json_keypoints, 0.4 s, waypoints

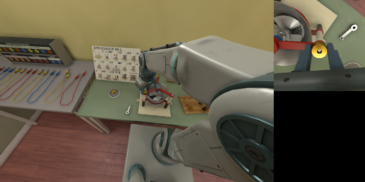R 322 147 202, 0 0 -100, -63 78 0, 29. Base. Camera -4 159 651, 58 7 -81, 12 -99 0
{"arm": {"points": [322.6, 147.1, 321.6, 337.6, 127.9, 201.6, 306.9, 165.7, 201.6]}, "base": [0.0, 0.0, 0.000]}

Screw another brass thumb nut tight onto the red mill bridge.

{"arm": {"points": [322.6, 147.2, 321.5, 341.1, 123.3, 201.5, 303.5, 170.4, 201.5]}, "base": [0.1, 0.0, 0.000]}
